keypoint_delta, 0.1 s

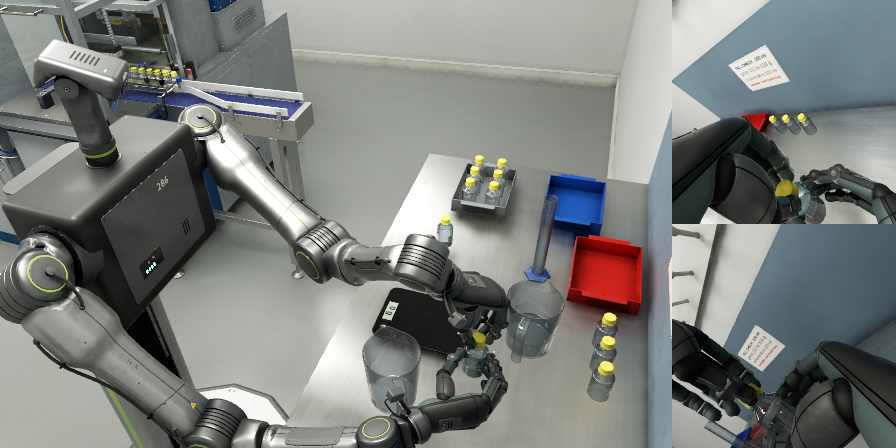R 191 885 680, 39 0 92, 92 0 -39, 37, tips 18 26 148, 25 81 149, 5 81 149, -15 80 145, -32 78 130. L 195 829 684, 0 100 0, -93 0 -36, 15, tips 20 -39 148, 24 -73 149, 4 -72 149, -15 -67 145, -33 -69 130. Camera 1073, -5 62 78, 100 8 0

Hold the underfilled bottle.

R500500500514500495487500506t501519495i499490497m500494498r501497499l499501500 L499500501512500515487500485t501469487i499520492m501511495r500500500l500500500
